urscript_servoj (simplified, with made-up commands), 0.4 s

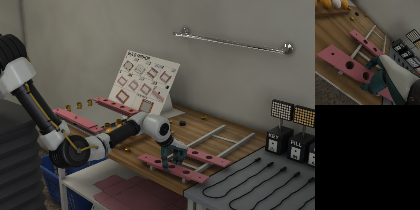R joints 13 23 84 25 -60 -3, 514 -386 31, 0 0 -100, 100 0 0, 43, tips 15 17 124, 23 75 125, 7 76 125, -9 41 58, -21 40 53. Torso joints 399. Base. Camera -616 -1256 779, 73 60 -34, 64 -77 -1
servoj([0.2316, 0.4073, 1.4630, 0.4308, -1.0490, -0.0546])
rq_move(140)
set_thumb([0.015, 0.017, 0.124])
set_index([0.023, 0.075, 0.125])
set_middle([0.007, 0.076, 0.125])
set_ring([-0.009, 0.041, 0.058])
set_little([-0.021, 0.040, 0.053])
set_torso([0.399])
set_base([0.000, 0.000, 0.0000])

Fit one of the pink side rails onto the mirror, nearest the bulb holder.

servoj([0.2441, 0.4448, 1.5860, 0.4719, -1.1753, -0.0444])
rq_move(179)
set_thumb([0.019, 0.059, 0.109])
set_index([0.021, 0.052, 0.119])
set_middle([0.006, 0.053, 0.118])
set_ring([-0.010, 0.042, 0.056])
set_little([-0.021, 0.041, 0.052])
set_base([0.000, 0.000, -0.0005])
